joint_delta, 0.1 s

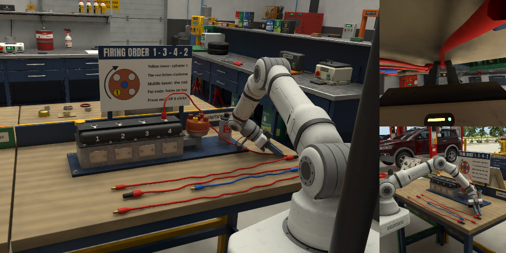R joints 26 64 72 -56 74 -44, 534 -427 15, -53 -63 -57, 77 -64 0, 15. Torso joints 555. Base. Camera -302 648 559, 77 -56 -32, -58 -82 4

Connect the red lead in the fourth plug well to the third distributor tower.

R501503494500500498485
